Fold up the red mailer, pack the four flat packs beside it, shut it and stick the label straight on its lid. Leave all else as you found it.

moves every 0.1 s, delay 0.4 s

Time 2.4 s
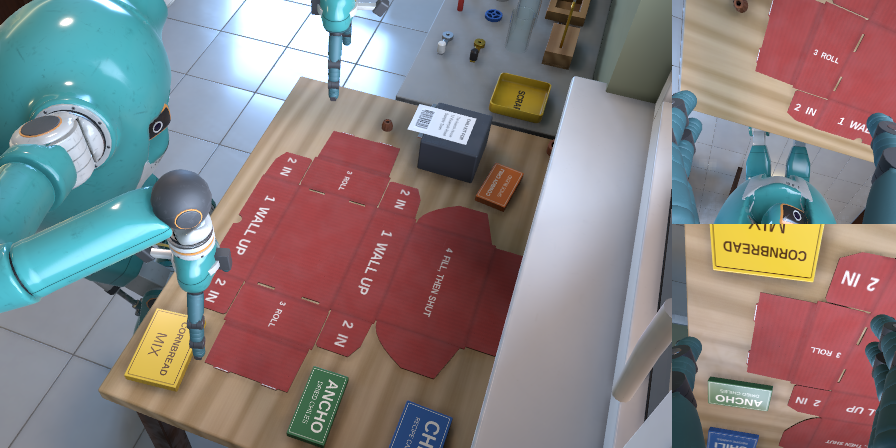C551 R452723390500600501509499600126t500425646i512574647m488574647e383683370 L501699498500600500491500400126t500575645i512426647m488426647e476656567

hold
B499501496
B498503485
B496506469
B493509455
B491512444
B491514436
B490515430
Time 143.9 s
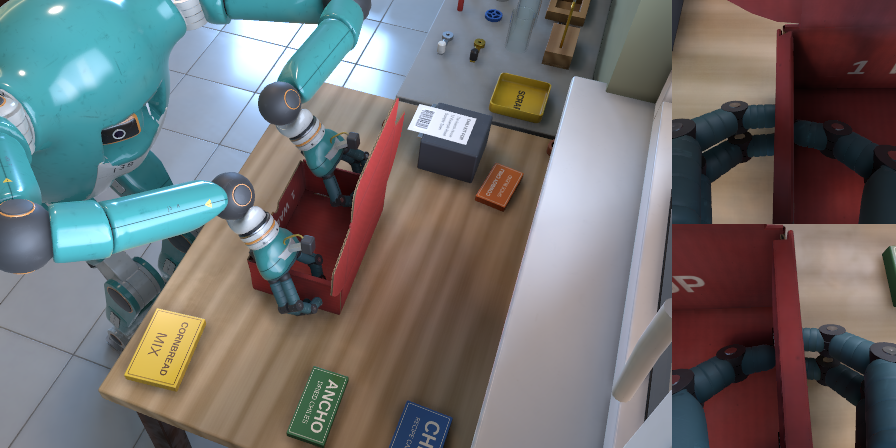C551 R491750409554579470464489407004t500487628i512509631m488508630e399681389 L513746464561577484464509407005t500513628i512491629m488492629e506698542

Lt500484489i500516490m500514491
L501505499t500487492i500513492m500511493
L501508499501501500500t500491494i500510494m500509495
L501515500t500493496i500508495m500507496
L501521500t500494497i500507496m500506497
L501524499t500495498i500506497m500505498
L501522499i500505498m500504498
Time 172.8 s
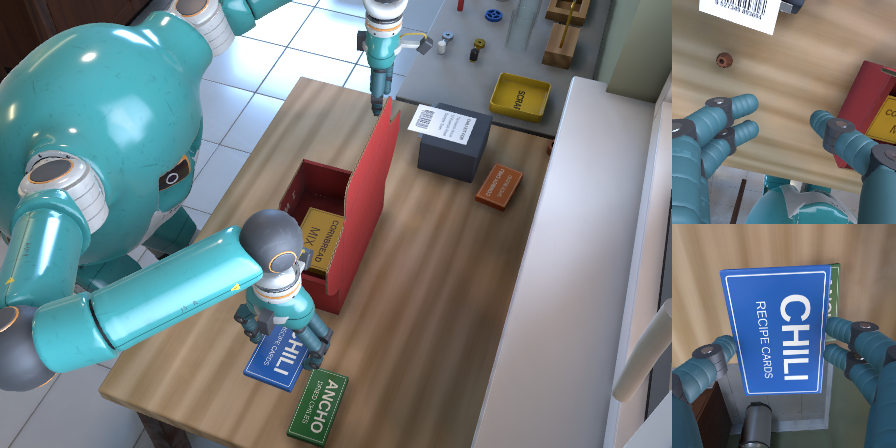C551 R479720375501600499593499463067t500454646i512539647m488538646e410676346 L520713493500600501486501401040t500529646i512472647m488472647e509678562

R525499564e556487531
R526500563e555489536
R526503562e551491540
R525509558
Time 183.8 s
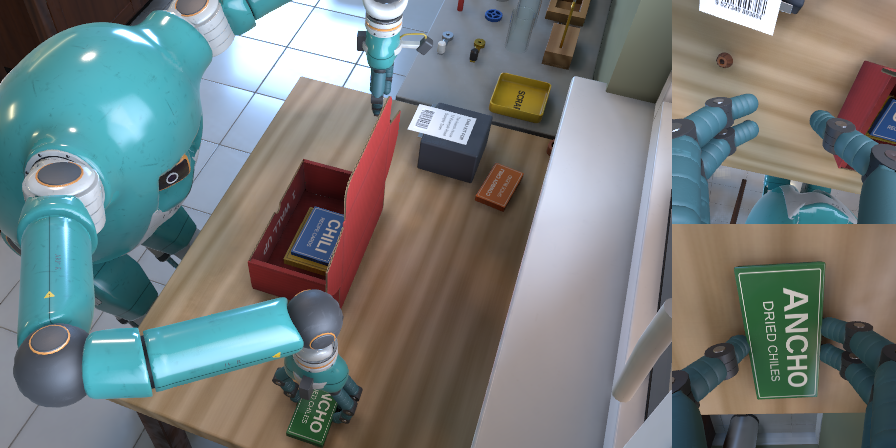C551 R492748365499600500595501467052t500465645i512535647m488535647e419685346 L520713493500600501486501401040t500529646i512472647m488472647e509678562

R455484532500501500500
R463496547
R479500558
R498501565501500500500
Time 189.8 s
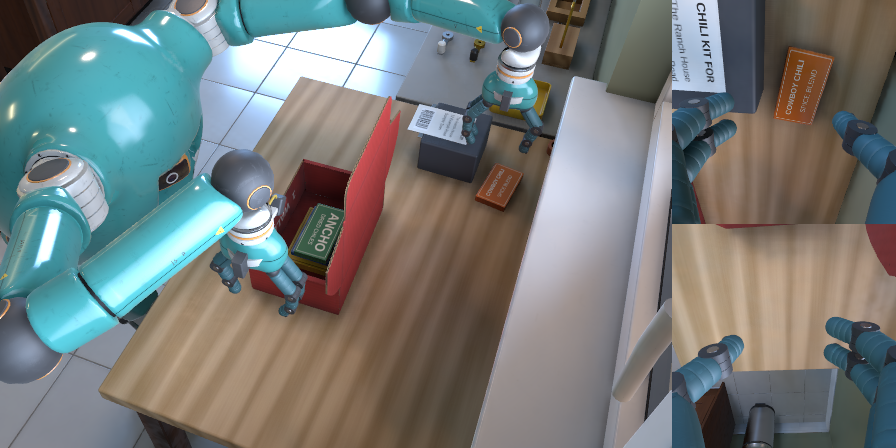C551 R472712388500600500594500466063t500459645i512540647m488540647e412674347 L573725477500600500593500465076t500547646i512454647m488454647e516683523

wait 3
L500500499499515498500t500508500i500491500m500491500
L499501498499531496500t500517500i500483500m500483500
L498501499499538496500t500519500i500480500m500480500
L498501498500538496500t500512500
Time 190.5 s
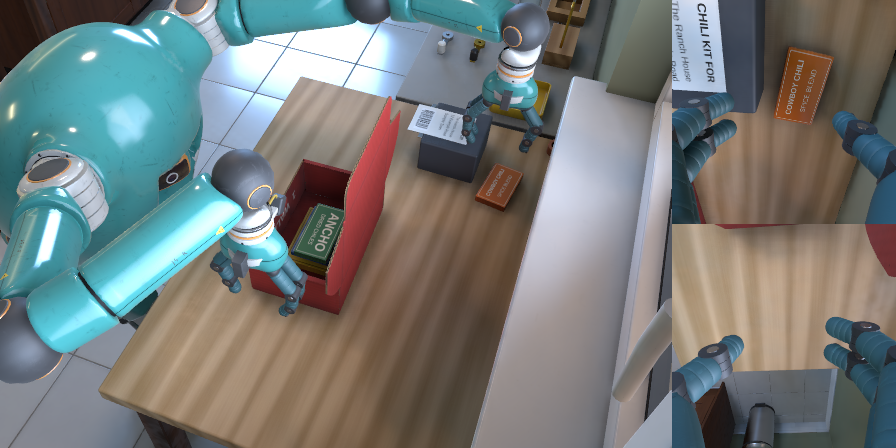C551 R472712388500600500594500466063t500459645i512540647m488540647e412674348 L573725477500600500593500464076t500547646i512454647m488454647e516683523

L499501498500537495500t500507499
L498501498500537495500
L498501499501537495500
L498501498502538494500
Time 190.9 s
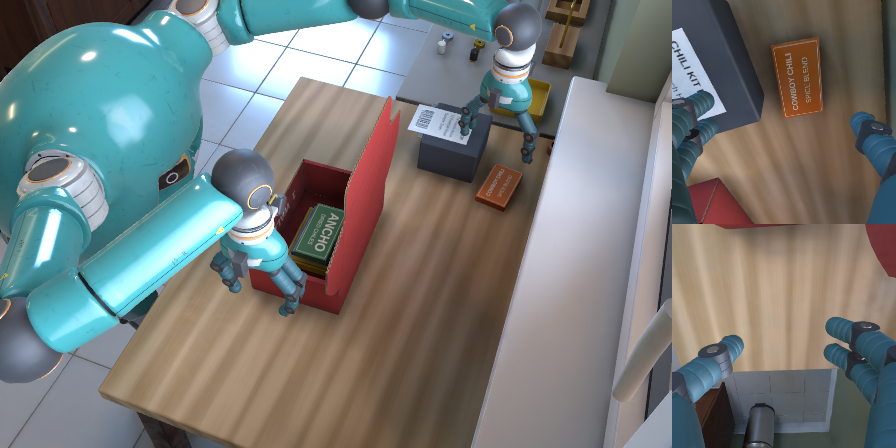C551 R472712388500600500594500466063t500459645i512540647m488540647e412674348 L572725477504600498569495428111t500565646i512436647m488436647e516683527

L499500498502538494500
L499501498502537494500
L499501499503534494500
L499502499503530494500
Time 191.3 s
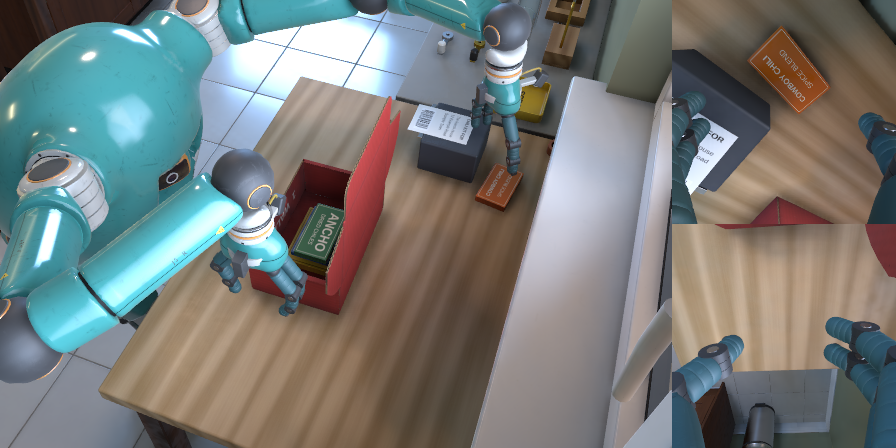C551 R472712388500600500594500466063t500459645i512540647m488540647e412674348 L572726476510599495519493402119t500569645i512433647m488433647e517684532

L500507498502522496500
L503515499501513498500
R500500500 L506524499
L508530499500501500500
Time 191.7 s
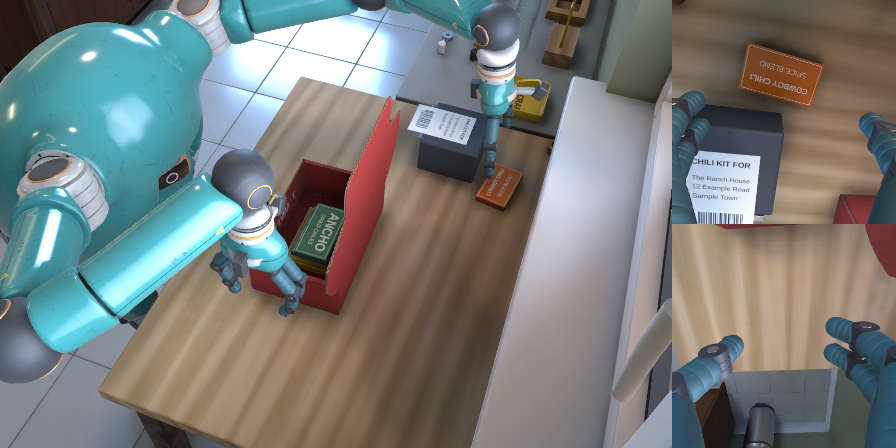C551 R472712388500600500594500466063t500459645i512540647m488540647e412674348 L571726475515598491465497406119t500569645i512432647m488433647e517685536

L509531498
L509529497
L506523497
L504515499
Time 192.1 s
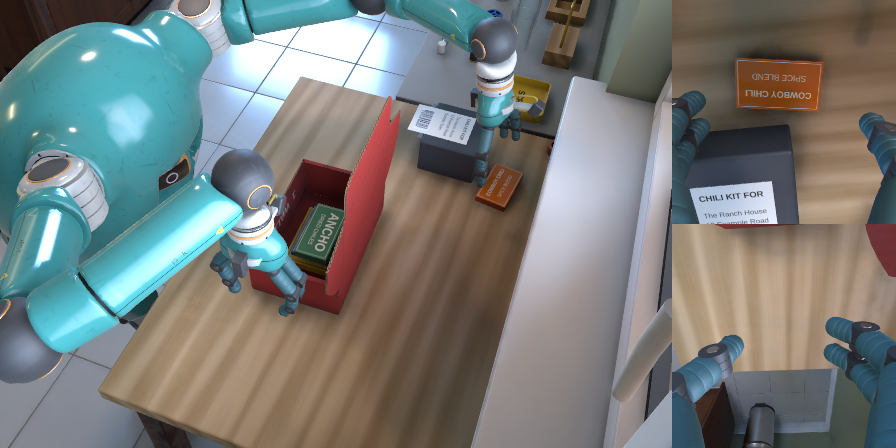C551 R472712388500600500594500466063t500459645i512540647m488540647e412674348 L573734474516598490449500414119t500569645i512432647m488433647e517688538

L502508500
hold
hold
hold
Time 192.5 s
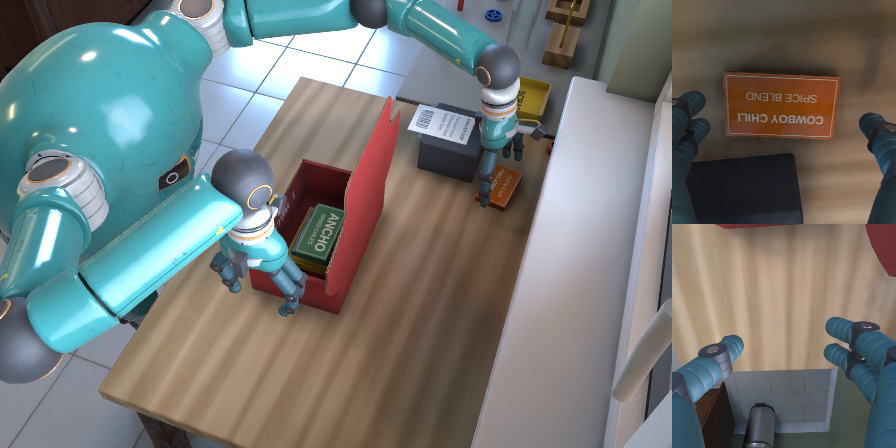C551 R472712388500600500594500466063t500459645i512540647m488540647e412674348 L576745473516598490449500414119t500569645i512432647m488433647e518694536

L500501500
L500503499
L500505499
L500506500
L500506500
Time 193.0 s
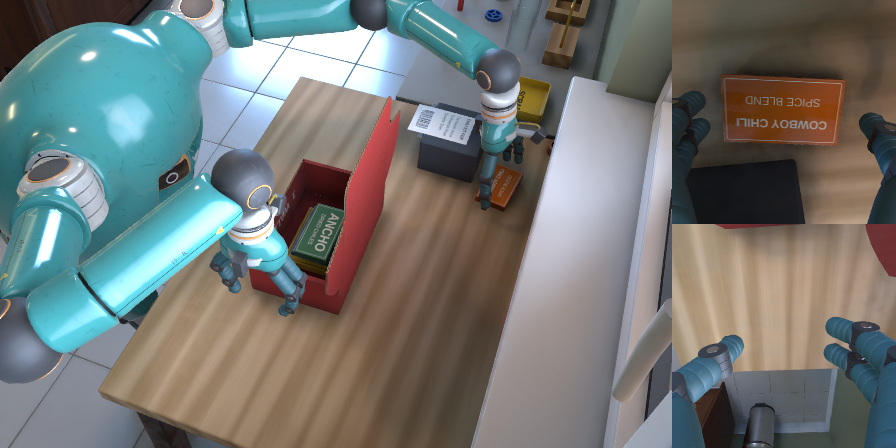C551 R472712388500600500594500466063t500459645i512540647m488540647e412674348 L577746473516598490450500414119t500569645i512432647m488433647e519695536

L500506500
L500506500
L500506500
L500500501
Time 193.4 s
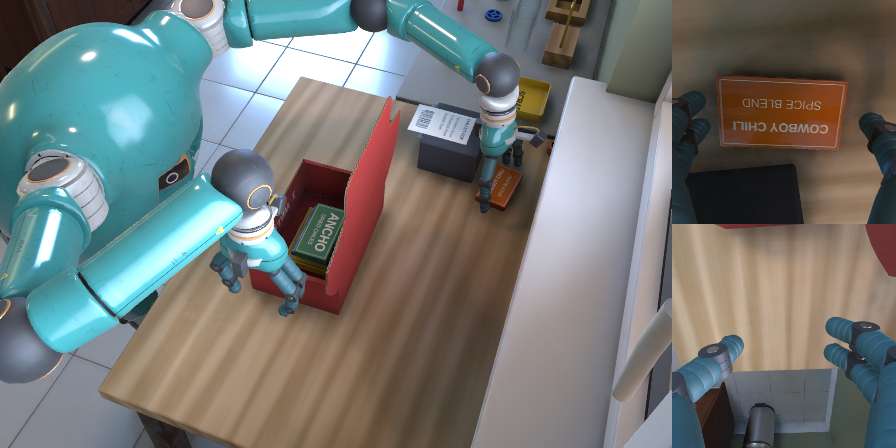C551 R472712388500600500594500466063t500459645i512540647m488540647e412674348 L577749473516598490450500414119t500569645i512432647m488433647e519696536

hold
hold
hold
Lm500501500
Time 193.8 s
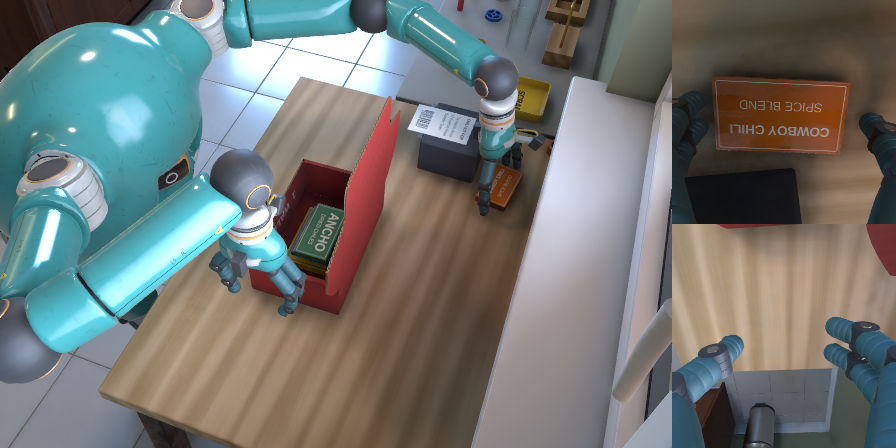C551 R472712388500600500594500466063t500459645i512540647m488540647e412674347 L576750473517598491450501414120t500569645i512432647m488431646e519697535

hold
Lt500490500i500507499m500509500
Lt500487500i500511499m500513500
L500499499t500489500i500511499m500513500
Lt500494500i500505500m500506500
L500500500t500500501m500501501
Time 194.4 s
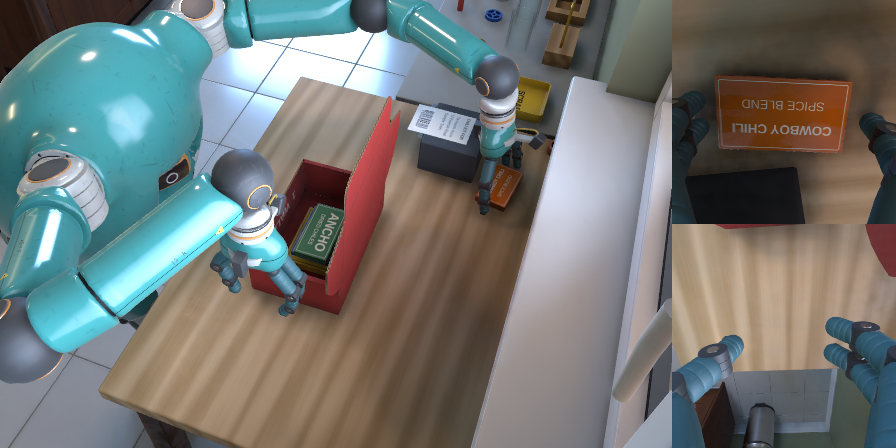C551 R472712388500600500594500466063t500459645i512540647m488540647e412674348 L577750473516598490450500414119t500569645i512433647m488432646e519696536

Lt500502501i500504501m500503501
Lt500497502i500508501m500507501
Lt500492502i500508501m500509501
Li500506501m500507501
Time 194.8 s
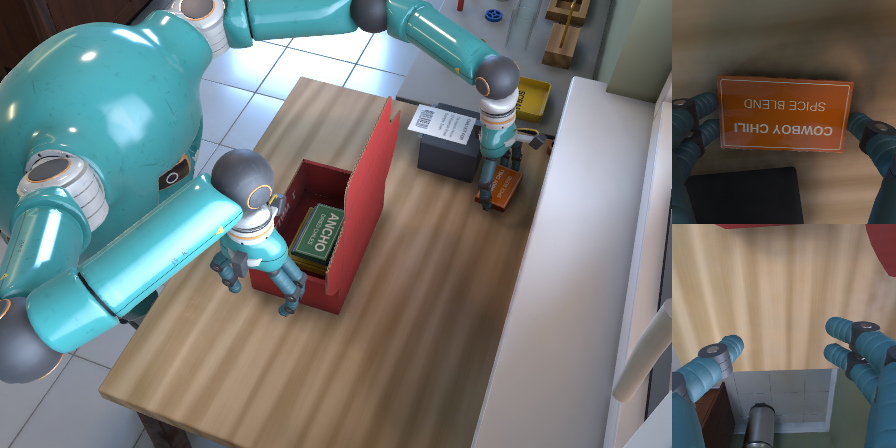C551 R472712388500600500594500466063t500459645i512540647m488540647e412674348 L577749473516598490450500414098t500558645i512443646m488443646e519696536

Lt500488500i500510500m500510500
hold
hold
hold
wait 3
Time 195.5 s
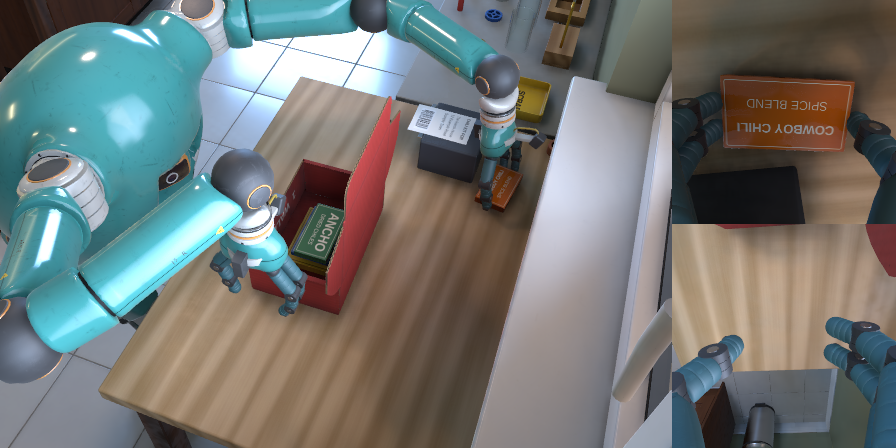C551 R472712388500600500594500466063t500459645i512540647m488540647e412674348 L577749473516598490450500414094t500558646i512446647m488446646e519696536

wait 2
L496474500
L491448502500500500500
L488437507
L486444514t500491501
L476462526
L464481538i500508501m500508501
L456493543500498501500t500491501m500507501
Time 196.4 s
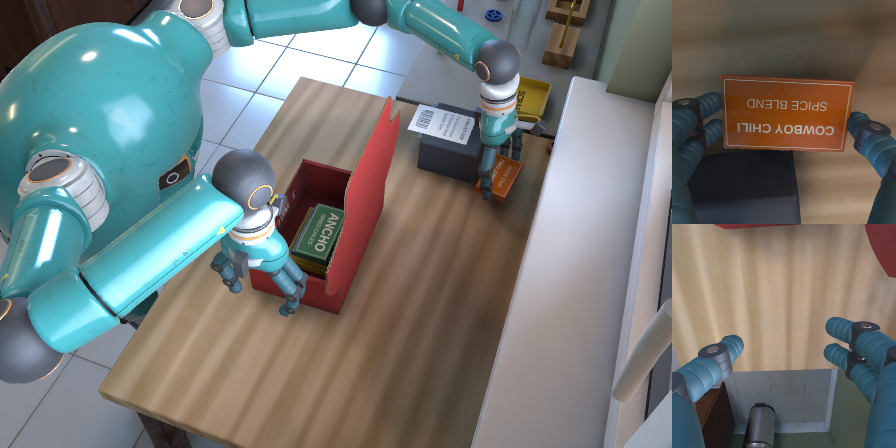C551 R472712388500600500594500466063t500459645i512540647m488540647e412674348 L575738474517598490449500414094t500558646i512447647m488446646e518691536

L452497541500496501500t500492501i500507501
L448499536500495501500t500490500i500508500e477494549
L444500530500495501500t500489501i500509500m500508500e475493543
L442501525500495501500t500488501e475494537
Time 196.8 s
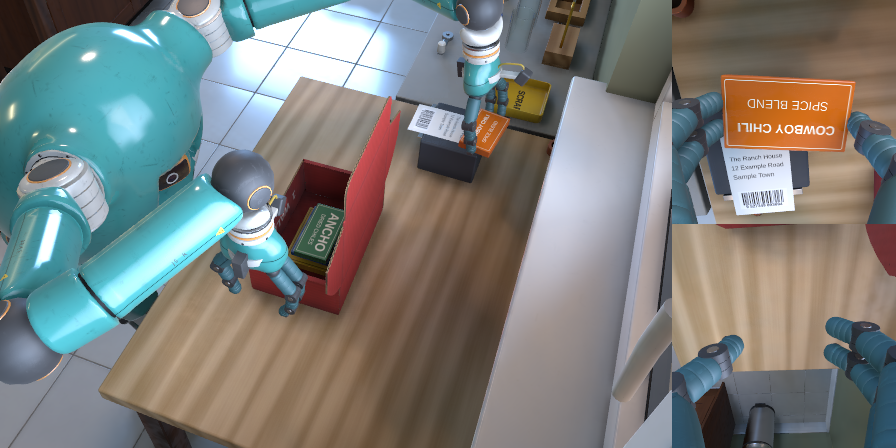C551 R472712388500600500594500466063t500459645i512540647m488540647e412674347 L564721484517598490450500414094t500558646i512447647m488447646e515683550

L441502520500495501500e476493530
L441501507500495502500t500490501
L443501491500495502500t500491501i500508501
L454501469501496501500t500492501i500507501m500507501
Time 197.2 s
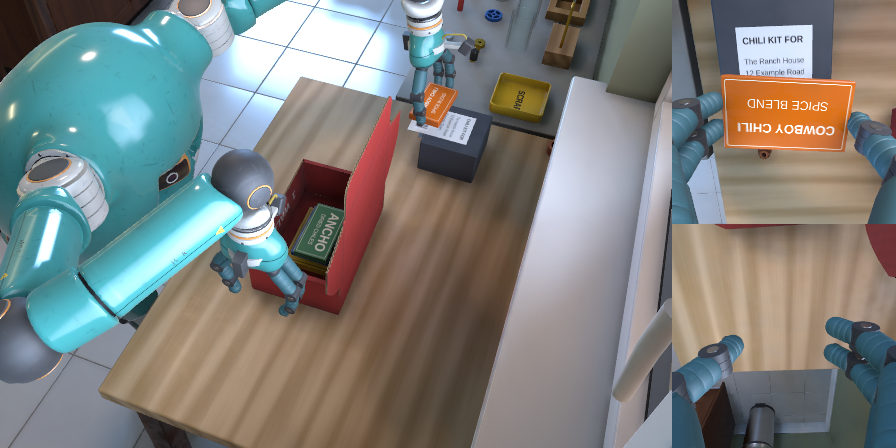C551 R472712388500600500594500466063t500459645i512540647m488540647e412674347 L542720500518598491455500411094t500558646i512447647m488447647e505681572

L465501452500497501500m500506501
L472501443t500491501e530491440
L476501442t500489501i500508500m500508500e524489436
L479501441t500488501
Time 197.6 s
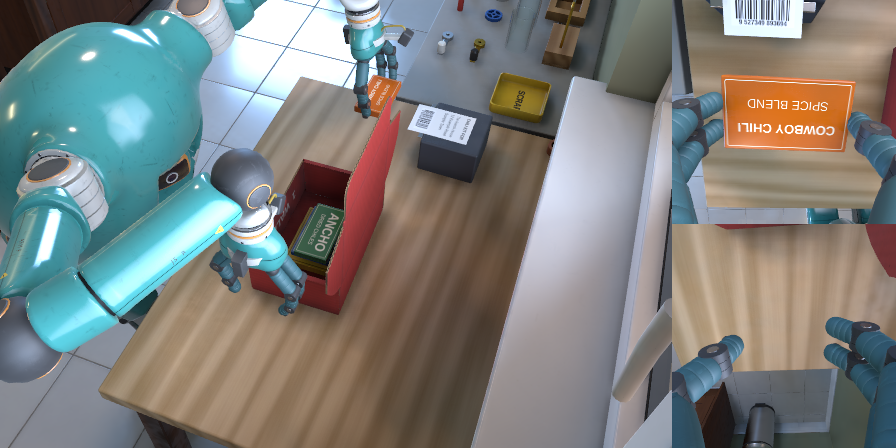C551 R472712389500600500594500466063t500459645i512540647m488540647e412674348 L517720504519598492462500407094t500558646i512447647m488447646e498679580

L481501440t500486501i500510500m500510500
L482501440
L482502440t500488500m500509500e500495436
L484508444t500489500i500509500m500508500e495498441
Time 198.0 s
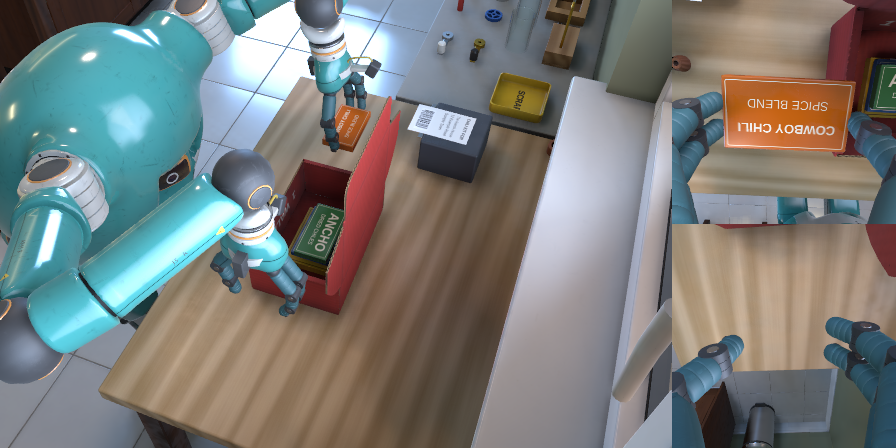C551 R472712388500600500594500466063t500459645i512540647m488540647e412674348 L504720481518598493465500406095t500558646i512447647m488447647e510675556

L487515450t500490500i500508500e494504450
L495523469t500491501i500507500m500507500e497510469
L501528486t500493501i500506500m500506500
L502531497t500494501m500505500
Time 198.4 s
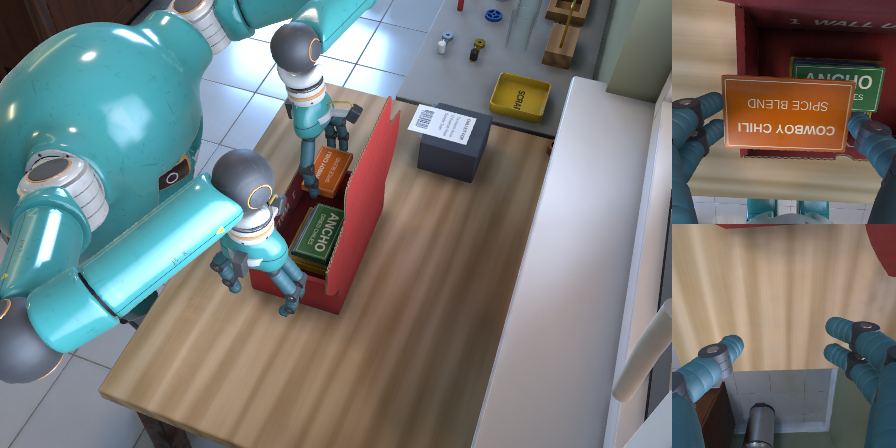C551 R472712388500600500594500466063t500459645i512540647m488540647e412673348 L495721454518598494465500406094t500558646i512447647m488447647e513673526

L500528500t500495501i500505501m500504501
L500517500500500500500t500496501
Li500504501
Lt500492501i500505500m500505500
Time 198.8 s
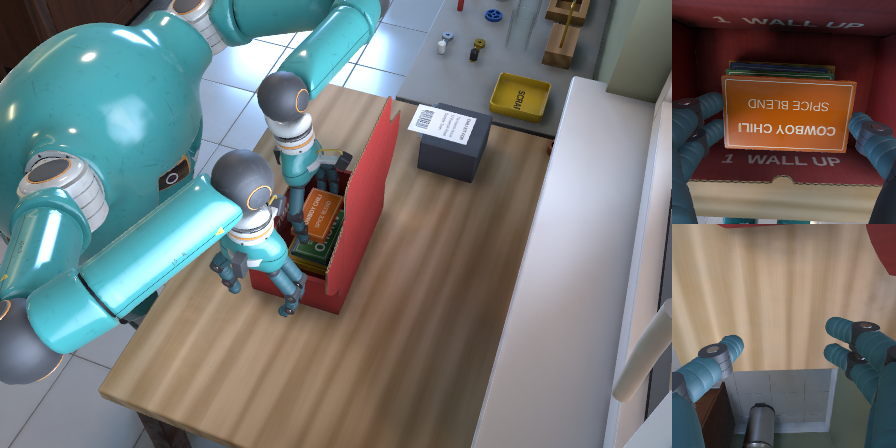C551 R472712388500600500594500466063t500459645i512540647m488540647e412674347 L492730439518598494465500406095t500559645i512447646m488447646e512676511

Lt500487501i500507500m500507500
Lt500485501i500509500m500508500
hold
L500500500t500489501i500508500
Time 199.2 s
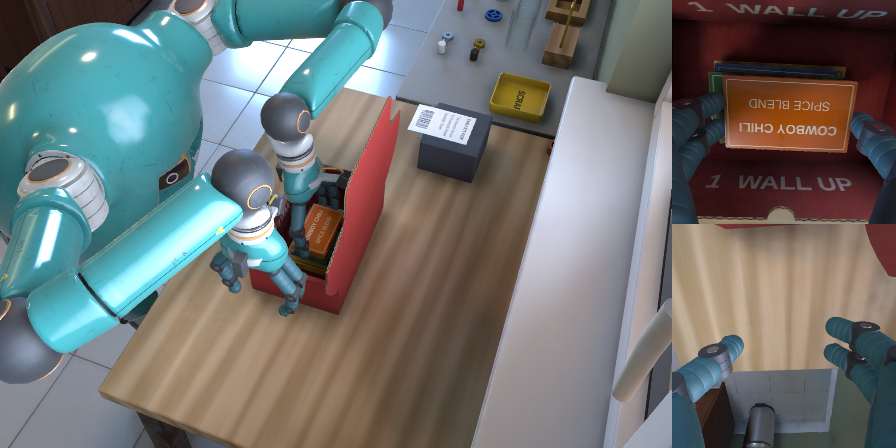C551 R472712388500600500594500466063t500459645i512540647m488540647e412674348 L492738439518598493465500406095t500560645i512447647m488448647e513681511

L500502500t500490501m500507500
L500504500t500491501i500507500
L500505500
L500505500t500492501m500506500
L500500500t500493501i500506501
Lm500506501
Lt500493501i500506500
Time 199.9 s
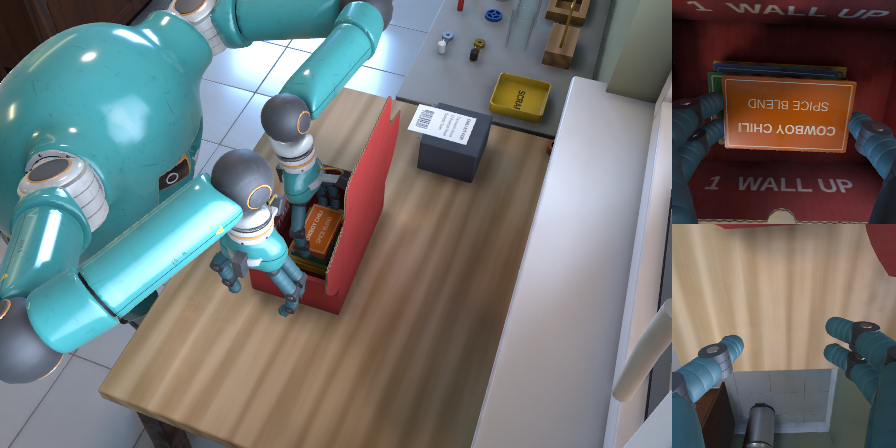C551 R472712388500600500594500466063t500459645i512540647m488540647e412674348 L492739439518598493465500406094t500559645i512447647m488447646e513681511

hold
hold
hold
R510493497t500505500i500495500m500495500 Lt500495500i500504500m500504500
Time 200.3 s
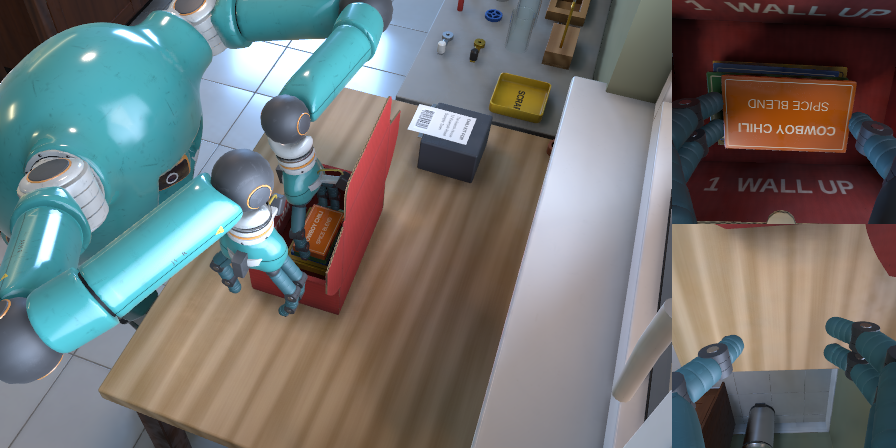C551 R472712388500600500594500466063t500459645i512540647m488540647e412674348 L492739439518598494465500406095t500559645i512447647m488447646e513681511

R521486494t500508500i500492500m500492500 Lt500499500i500501500m500501500
R525484494t500504500i500497500m500497500 Lt500501500i500499500m500499500
R525484494t500502500i500497500m500497500 Lt500502500i500498500m500498500
R524484493502500499500t500505500i500495500m500495500 L500498501t500503500i500496500m500496500
R524485493506501496500 L500496501t500504500i500495500m500494500
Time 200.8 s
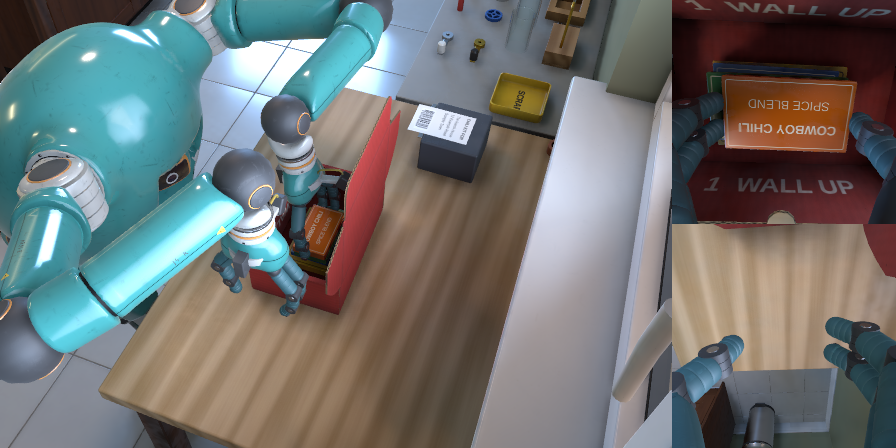C551 R474711388500600500594500466062t500460646i512539647m488539647e414673348 L492739439518598494465500406095t500559645i512447646m488447646e513681511

R523485492516502491500t500505500i500495500m500495500 L500493500i500493500m500493500
R522485490526503485500t500504499i500496499m500496499 L500490499t500500501i500495500
R522485489530504482500t500501500i500499500m500499500 L500489499t500498500
R522486489531504482500i500499500m500499500e477511490 L500489500t500498500
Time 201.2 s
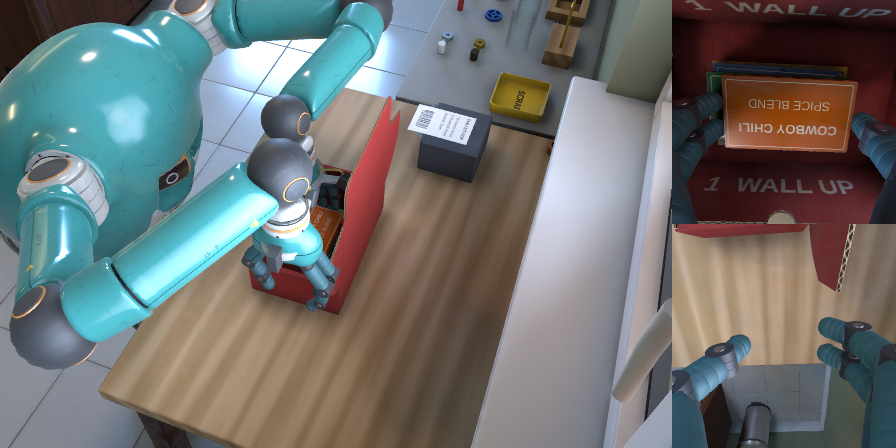C551 R485703385500600501594500466050t500466646i512533647m488533647e422672351 L492739439518598494465500406100t500562645i512445646m488445646e513681511

R523486490532503483500 L501489501
R522486491531503484500 L501489501
R521488492530503485500 L501489501
R520490493527502486500 L500489502
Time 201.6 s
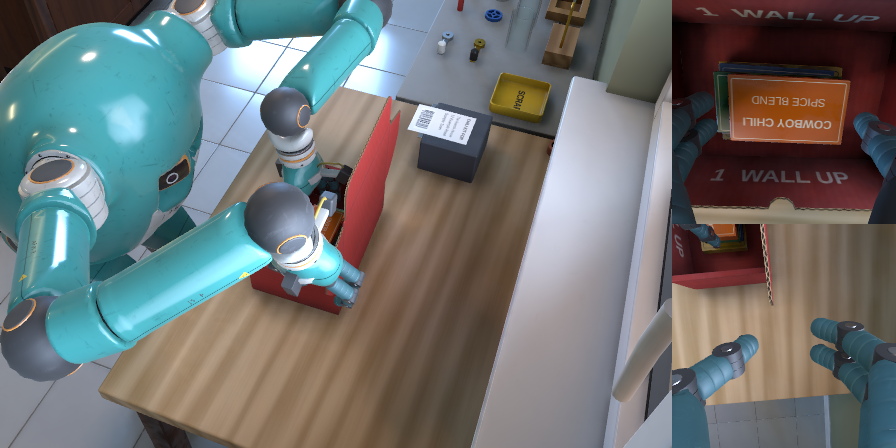C551 R495696382519592534592495461040t500471645i512528646m488528646e418676348 L492735439518598493465500406108t500564646i512439646m488439646e513679511

R514493494520501490500 L500489503
R508496497512501494500 L501489503
L501489504
R501499501 L501490505500503500500
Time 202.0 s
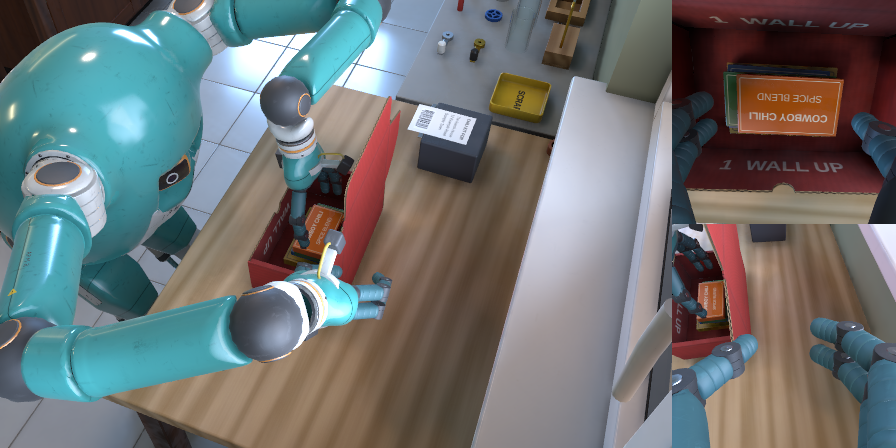C551 R506690379540559570589494454040t500471646i512528647m488528647e412681345 L493730440518598493465500406107t500563645i512439646m488438646e512677512

L501491506502514497500
L502491507504525494500
L502491507506531492500
L501492507507534492500
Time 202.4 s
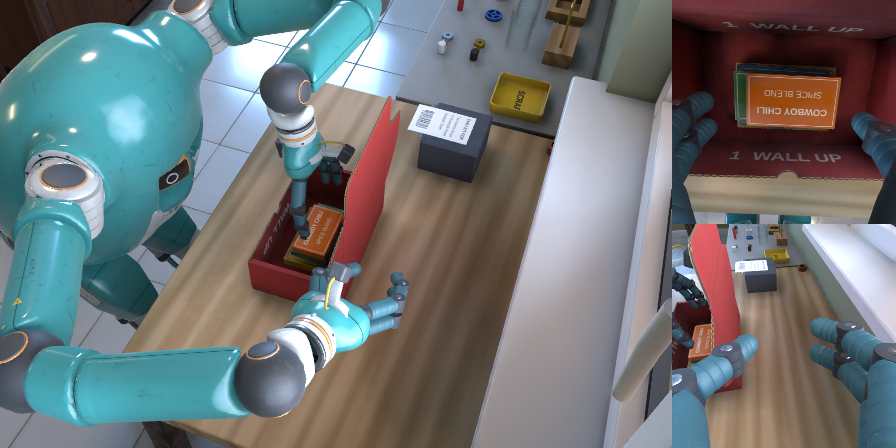C551 R510687378547539579587495451040t500471646i512528647m488528647e412685344 L493725441518598493465500406107t500563645i512439646m488438646e512675513

L501493508507534491500e499494507
L502494509508534491500e499494508
L502495510509534491500e500497508
L503495510510534491500e501498510
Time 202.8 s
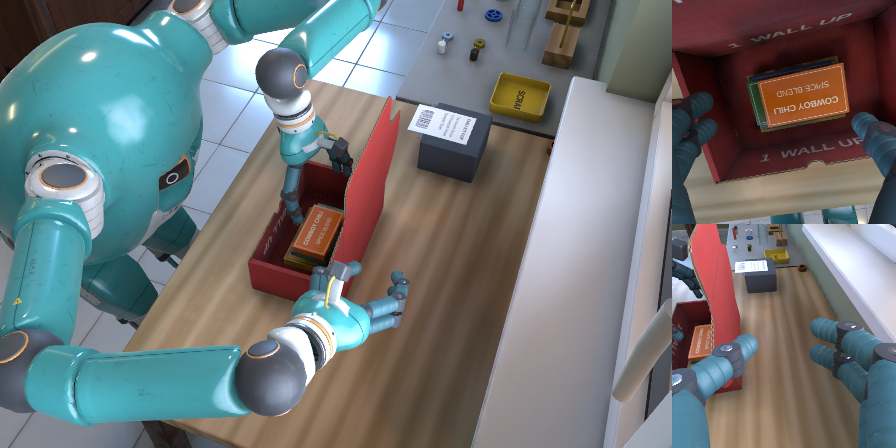C551 R510687378547540579587495451040t500471646i512528647m488528647e412685344 L494721444523597492437508423107t500563645i512439646m488438646e512673516

L503496510510534491500
L502496510511532491500
L502497509510528491500
L501498507508523493500
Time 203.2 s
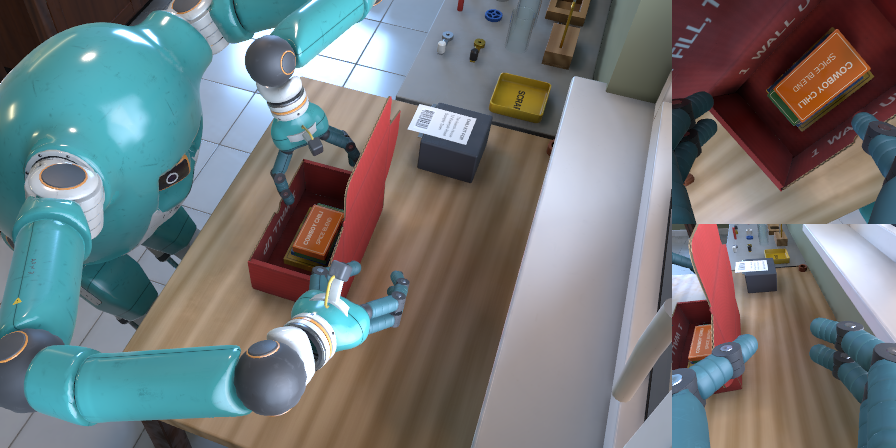C551 R510687378547540579587495451040t500471646i512528647m488528647e412685344 L495718448531595489410526466107t500563645i512439646m488438646e512671519

L501500505505514496500
L501500502502506498500
hold
hold
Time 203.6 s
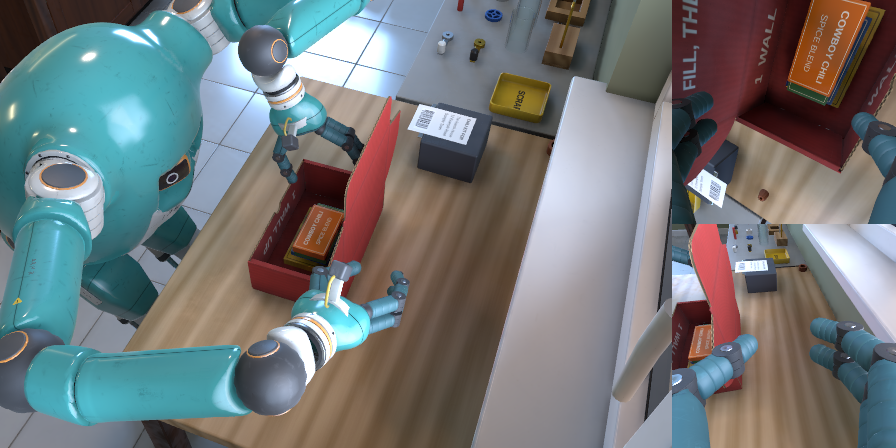C551 R510687378547540579587495451040t500471646i512528647m488528647e412685344 L496716452538592487409540515107t500563645i512439646m488438646e512671523

B499500500
B492504499
B478510496
B464516494
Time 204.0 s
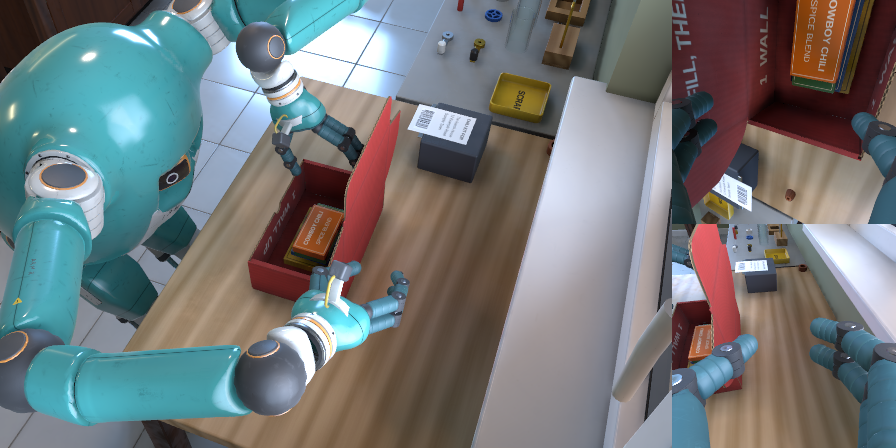C551 R510687378547540579587495451040t500471646i512528647m488528647e412685344 L496716453540591486414542529107t500563645i512439646m488438646e512671524

R495496503500500499500 B455520492
B453521492
B457519493
B467515495
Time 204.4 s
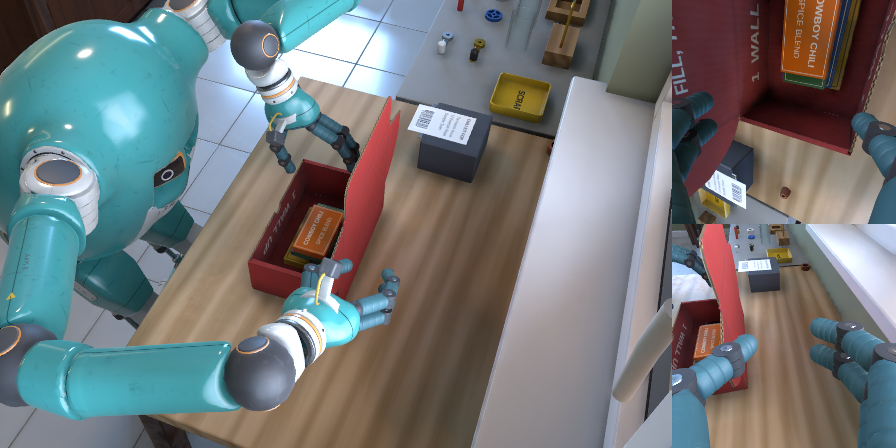C551 R506687381547540579587495451040t500471646i512528647m488528647e408685347 L492717456539591486414542530107t500563645i512439646m488438646e509671527

B480509497
hold
hold
hold
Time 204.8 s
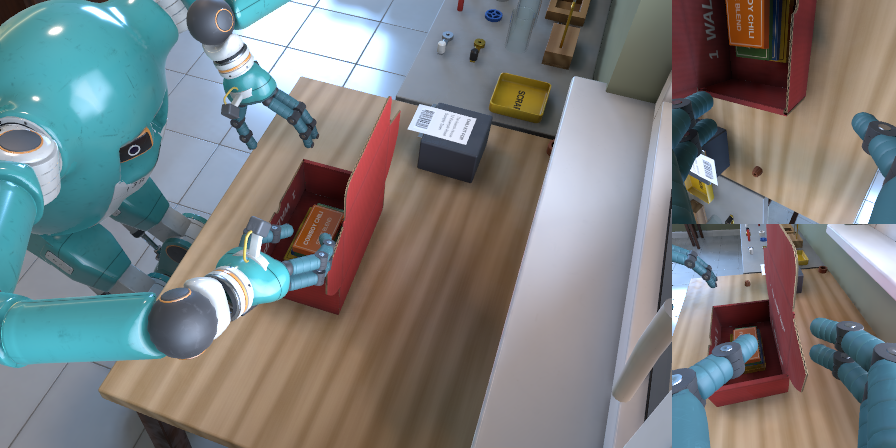C551 R486686394549539578586494449040t500471646i512528647m488528647e389685362 L475716470539591485415542531107t500563645i512439646m488438646e495671539

hold
hold
hold
hold
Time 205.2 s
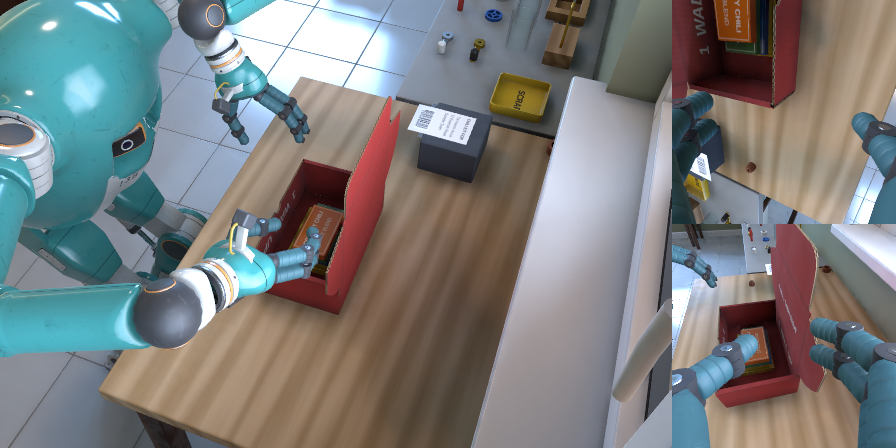C551 R484687396549539578585495448040t500471646i512528647m488528647e384685366 L473716471539591485415542532107t500563645i512439646m488438646e491671542

R514488506 L506509481t500497500i500504500m500504500
R527477513e535503506 L511518463t500488500i500512500m500512500
R532485516e539510507 L513526459i500513500m500513500
R528499513e529512507 L511528466t500491500i500513500m500513500
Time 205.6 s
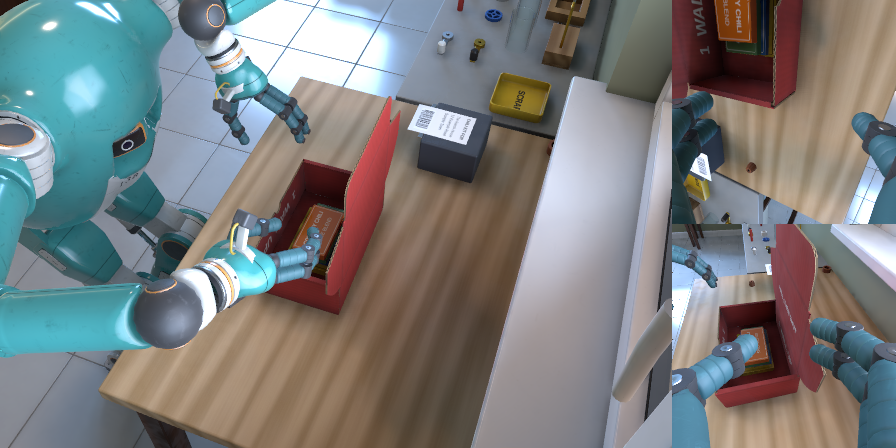C551 R484687396549539578586495448040t500471646i512528647m488528647e385685365 L473716472539591485415542532107t500563645i512439646m488438646e491671542

R516502508e517508504 L506523480t500495500i500513500m500513500
Re505503501 L502514492t500496500i500513500m500513500
R500499501 L500506498t500494500i500512500m500512500
L500503500500500500500t500492500i500512500m500512500
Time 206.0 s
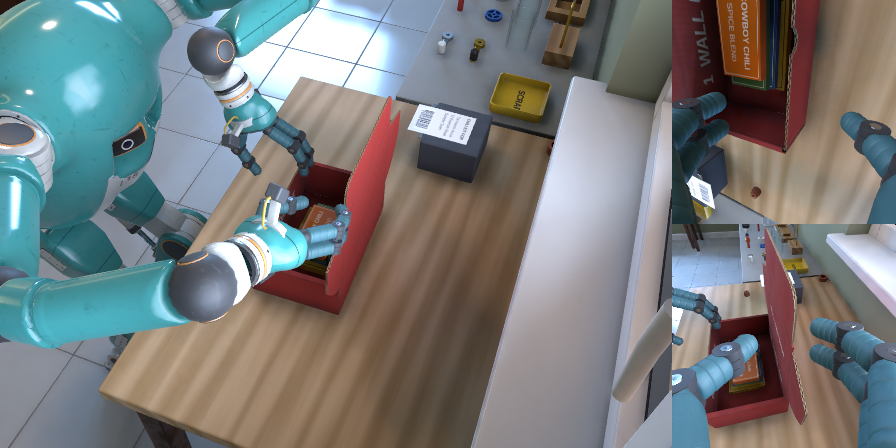C551 R495681401549540578586495449040t500471646i512528647m488528647e396687367 L477725458539591485415542532086t500552645i512450646m488450646e491675533

Lt500491500i500505500m500505500
Lt500490500i500505500m500505500
Lt500488500i500504500m500504500
Lt500499500i500501500m500501500
